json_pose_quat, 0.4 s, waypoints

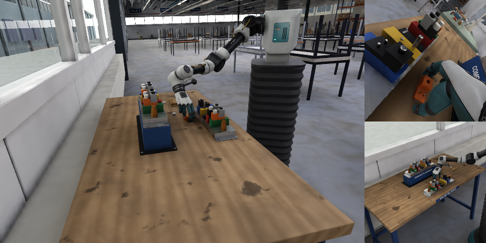R 542 -458 899, 4 4 -100, 77 64 5, 73, tips 15 3 124, 24 91 125, 6 91 125, -10 40 66, -21 39 60. Base. Camera 1619 -142 1327, -88 -29 -37, -29 96 -4
{"arm": {"position": [0.542, -0.458, 0.899], "rotation": [0.010, 0.425, 0.905, 0.025], "gripper": 0.073, "thumb": [0.015, 0.003, 0.124], "index": [0.024, 0.091, 0.125], "middle": [0.006, 0.091, 0.125], "ring": [-0.010, 0.040, 0.066], "little": [-0.021, 0.039, 0.060]}, "base": [0.000, 0.000, 0.000]}

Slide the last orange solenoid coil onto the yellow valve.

{"arm": {"position": [0.541, -0.458, 0.894], "rotation": [0.011, 0.425, 0.905, 0.024], "gripper": 0.072, "index": [0.024, 0.090, 0.125], "little": [-0.022, 0.039, 0.060]}}
